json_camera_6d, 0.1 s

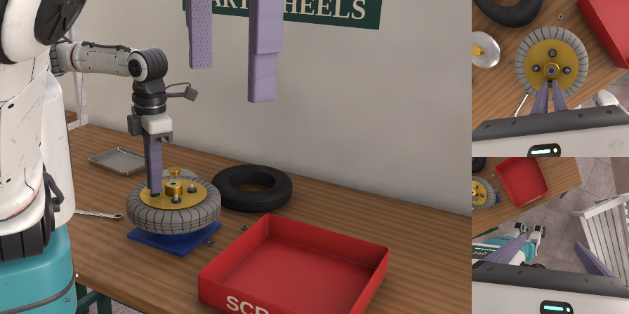R -8 -86 531, -1 92 39, 44 35 -82, 128. L -172 59 1136, -1 92 39, 44 36 -83, 12. Base. Camera 620, 1 -92 -39
{"right": {"position": [-0.008, -0.086, 0.531], "rotation": [0.896, -0.164, 0.412, 0.443, 0.353, -0.824], "gripper": 0.128}, "left": {"position": [-0.172, 0.059, 1.136], "rotation": [0.899, -0.165, 0.406, 0.438, 0.356, -0.826], "gripper": 0.012}, "base": [0.000, 0.000, 0.000]}

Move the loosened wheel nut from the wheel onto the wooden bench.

{"right": {"position": [-0.008, -0.086, 0.531], "rotation": [0.896, -0.164, 0.412, 0.443, 0.353, -0.824], "gripper": 0.128}, "left": {"position": [-0.173, 0.059, 1.135], "rotation": [0.588, -0.312, 0.746, 0.809, 0.239, -0.538], "gripper": 0.000}, "base": [0.000, 0.000, 0.000]}
